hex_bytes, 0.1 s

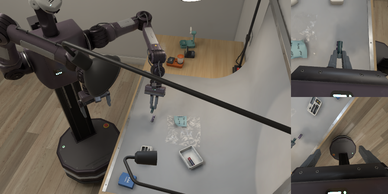R -256 840 739, 0 100 0, -84 0 -53, 110. L 2 1055 933, -14 87 -48, -96 0 28, 13. Camera 1131, -3 72 69, 100 4 0

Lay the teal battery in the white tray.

8068008038008008000008C971985A8597E875AFF0
